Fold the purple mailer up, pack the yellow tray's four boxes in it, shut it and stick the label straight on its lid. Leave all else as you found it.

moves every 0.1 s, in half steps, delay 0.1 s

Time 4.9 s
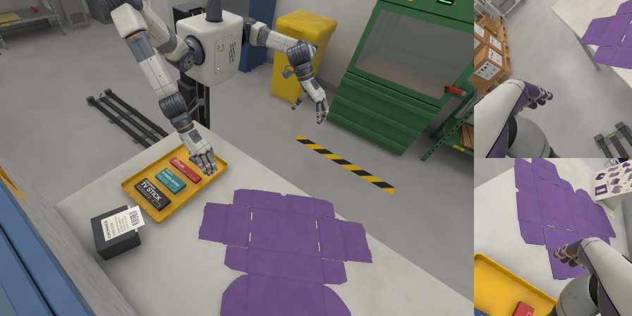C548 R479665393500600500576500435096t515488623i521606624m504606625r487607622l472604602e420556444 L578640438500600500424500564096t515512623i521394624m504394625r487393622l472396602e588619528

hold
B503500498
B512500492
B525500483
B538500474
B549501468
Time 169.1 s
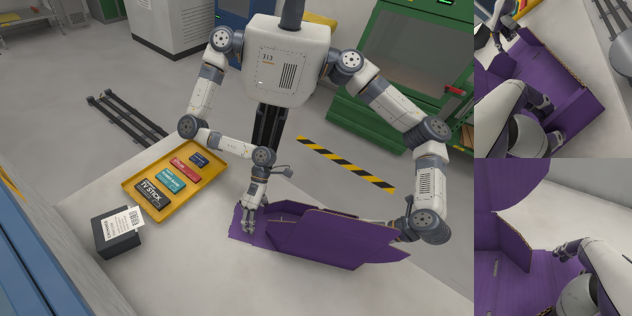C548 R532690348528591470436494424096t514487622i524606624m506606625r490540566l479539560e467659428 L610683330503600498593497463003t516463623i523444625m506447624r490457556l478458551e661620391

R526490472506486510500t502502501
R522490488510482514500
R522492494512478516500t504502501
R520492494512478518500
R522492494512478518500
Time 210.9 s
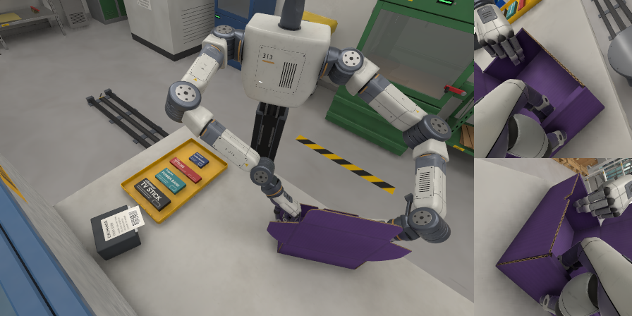C548 R553687343496592460598496480006t513530625i523551625m506552624r489542553l478541553e466609399 L611683331503600497593496463003t517464624i521445625m507447624r490457556l478458551e661620391

Rr500499507
Rm500500501
Rt502507499r500500504
Rt501502500i500499500m500500499r501500502
Rt500499500i500501500m500501499r501500500l500500499
Rt500497500i500504500m500504500
Rt500496499i500506500m500506500r500500502
R494540502t501498499i500511501m500509501r500499507l501499502
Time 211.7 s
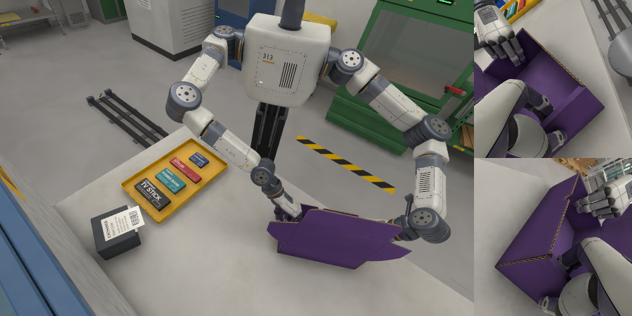C548 R553687342496592461598496480011t513526625i523551625m506553624r490542551l478541553e466609399 L611683331503600497593496463003t518464624i521445625m507447624r490457556l478458551e661620391

Rt502500499i500510501m500508501r500498512l501499504
Rt503502499r501498515
Rt503503500r501500519l500500503
Rt502503500r501501519l501500502
R490538496t501503500r500501519l501500502
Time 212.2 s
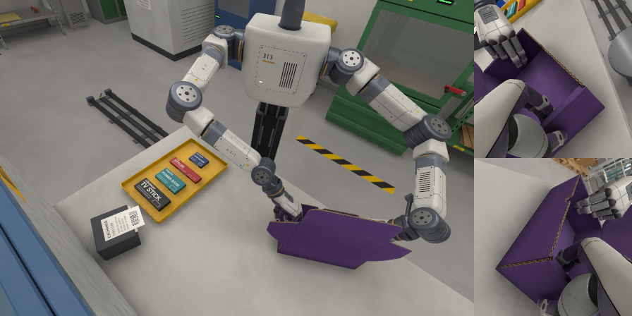C548 R553687343496592461598496480023t515525624i523563626m506563625r490540555l478540557e466609399 L611683331503600497593496463003t517464624i521445625m507447624r490457556l478458551e661620391

R492526494r500502518
R492510494t500501500
R494498492t499500500r499503516l500500501e500478496
R498488492t499503500r499504513
R500490494r499504510
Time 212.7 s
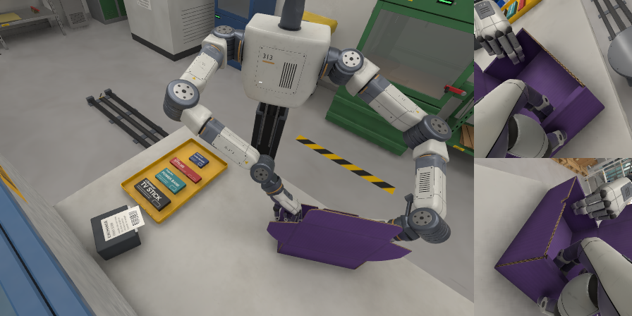C548 R552684344496592461598496480021t516527624i523563626m506563625r490541570l479540559e464607399 L611683331503600498593496463003t518464624i521445625m507447624r490457556l478458551e661620391

Rr500500498
Rt500501500r500497492
Rr500497490
hold
Rr500500497
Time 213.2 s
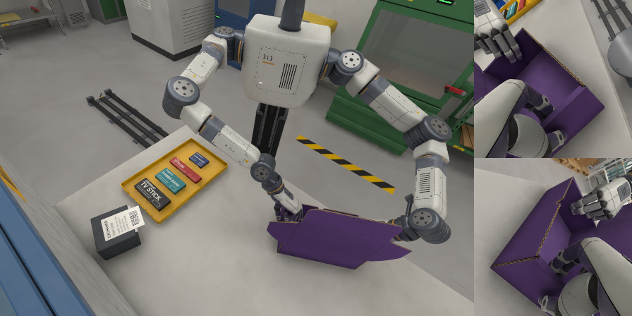C548 R552683343495593462598497480019t515530624i523563626m506563625r490541571l478539560e465605399 L611683331503600498593496463003t518464624i521445625m507447624r490457556l478458551e661620391

Rr500500498 Lt501481493i500510496m499508496
Rr500500498 Lt501500500i500501500m500501500
Lt500502500i499498500m500498500
Lt499503499i499495500m500495500
Rr500499499 Lt498507500i500491500m500489501r500501502l500501501
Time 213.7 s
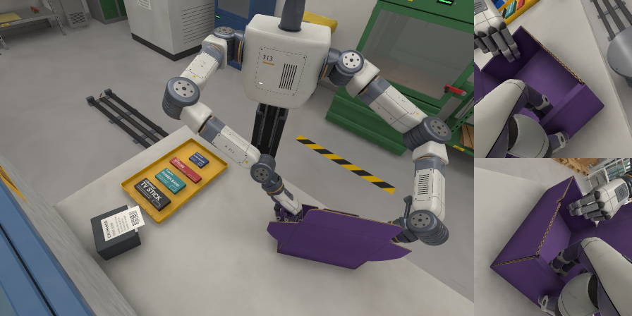C548 R552683343495593463598497479019t515530624i523563626m506563625r490541567l478539560e465605399 L610685330503600498593496462007t519467624i521443625m507446624r489456555l478458551e661620391

Lt497507500i502492500m500489501r500503507l501503503
Lt497505500l501502505
Lt498501500i502498500r500502511
L502506500r501501510
L502498500l500499503
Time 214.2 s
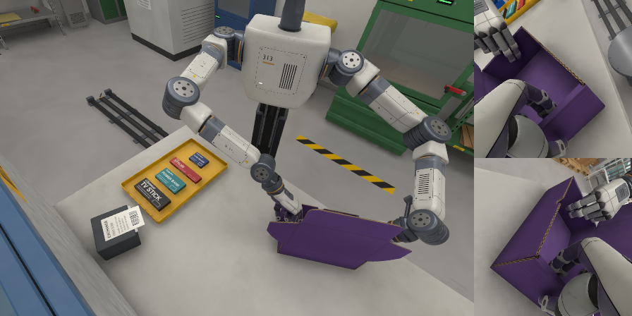C548 R552683343495593463598497479019t515530624i523563626m506563625r490540566l478539560e465605399 L610684330503600497593496462024t515473624i523435625m507434625r490460560l478461555e661620391

L502492502r500500509l500499503
L500486502r500499509l500500502
L500486500l501501502
L500492500r500499499
Lr500500495
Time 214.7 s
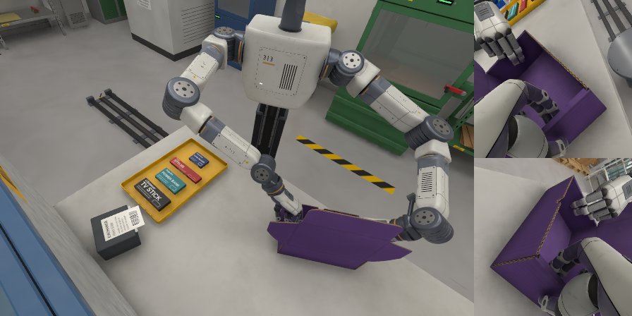C548 R552683343495593463598497479019t515530624i523563626m506563625r490540566l478539560e465605399 L611681330503600498593496462024t515473624i523434625m507434625r491460572l479461559e662619391

Lr500500495
hold
R500488500 L500492500r500500498
R500462500 L500478500
R498436500 L500466500
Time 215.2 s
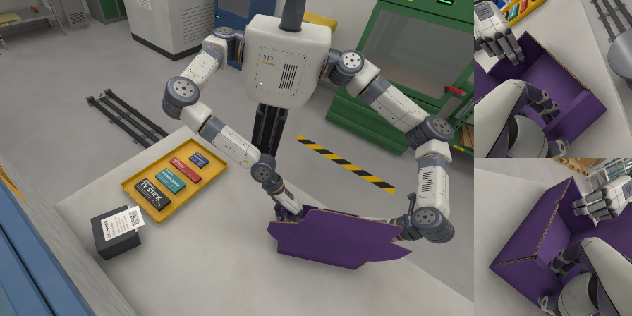C548 R552682343495593463598497479019t515530624i523563626m506563625r490540566l478539560e464604399 L611681331503600498593496462024t515473624i523434625m507434625r491460567l479461559e662619391

R494422502500504498500 L500460500
R470426506500518492500 L500456500
R436444513502538484500 L500452500
R408458519502552476500 L498452500
R398464521502558474500 L496454500
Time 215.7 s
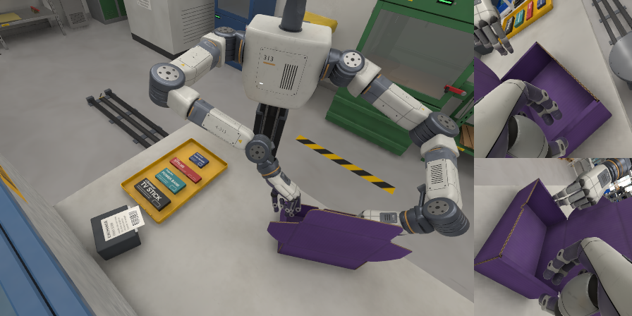C548 R543664345496593464592489461019t515530624i523563626m506563625r490540566l478539560e454597403 L611668330503600498593497463024t515473624i523434625m507434625r491460566l479461559e663615392

R398468523500554476500e411536571 L498462502
R398472525500550478500 L502464500
R400476527502544482500 L504476500
R398480529502538484500
R396482529500532486500 L498498500
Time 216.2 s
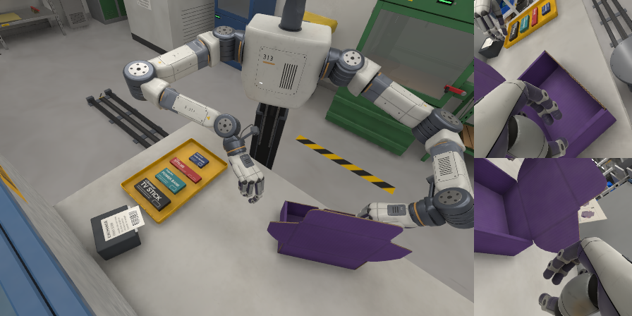C548 R519656351499594465564474428019t515530624i523563626m506563625r490540566l478539560e430606423 L611660331503600498593496463024t515473624i523434625m507434625r491460566l479461559e664612392

R396484531502528488500e443492587 L498500500
R396484531502528490500
R396484531502528490500
R396484531500528488500
R398484531500526488500 L500500500
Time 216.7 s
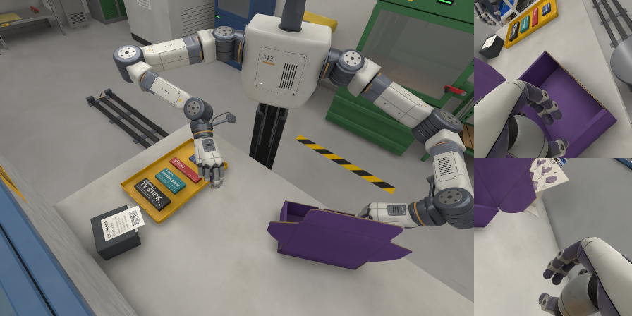C548 R491651359500594466538468413019t515530624i523563626m506563625r490540566l478539560e415606447 L611659331503600498593497463024t515473624i523434625m507434625r491460566l479461559e664612392

R398486533502526490500
R396484531502526490500e481474592
R410486527500522490500
R428488523500518492500
R454494515502514494500
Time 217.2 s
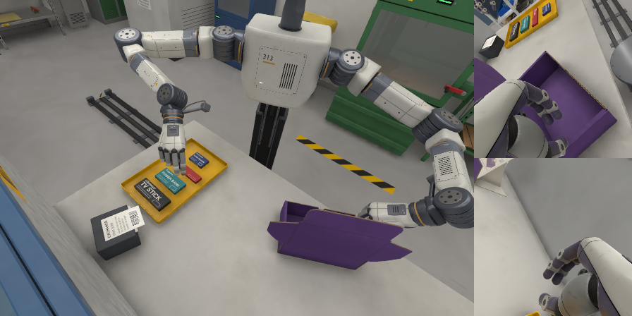C548 R465647367502594466514466407019t515530624i523563626m506563625r490540566l478539560e409601472 L610659331503600498593497463024t515473624i523434625m507434625r491460566l479461559e664612392

R480498504
R496500500
hold
hold
hold
hold
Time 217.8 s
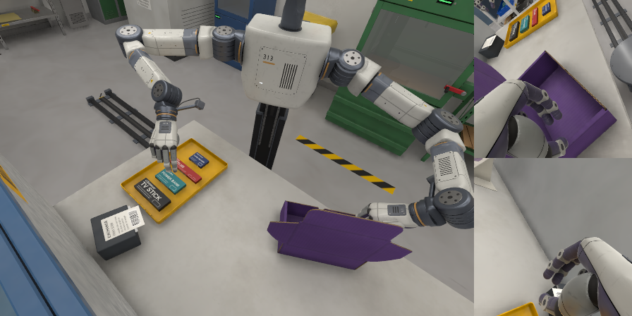C548 R459646369503594466507466406019t515530624i523563626m506563625r490540566l478539560e409600477 L611659331503600498593496463024t515473624i523434625m507434625r491460566l479461559e664612392

R498498502
R498498504 L500498500
hold
hold
R500500500
hold
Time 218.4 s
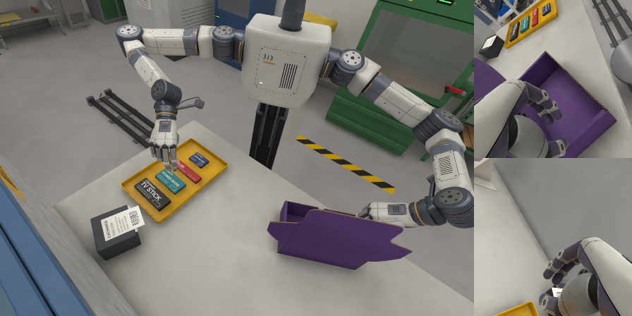C548 R458645370503594466507466406019t515530624i523563626m506563625r490540566l478539560e409600478 L611659331503600498593496463024t515473624i523434625m507434625r491460566l479461559e664612392

B499498500
B496490500
L498500502 B491479500
B485468499
B480457499
B477449499
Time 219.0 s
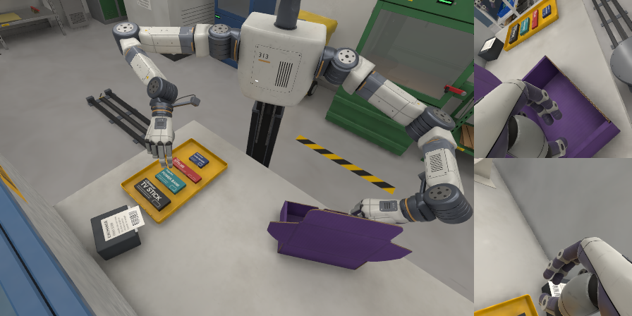C548 R455646373502594467507467406019t515530624i523563626m506563625r490540566l478539560e402600483 L607660334503600499593497463024t515473624i523434625m507434625r491460566l479461559e658612397

B475444499
B474441499
B474442500
B475445500
B477449499
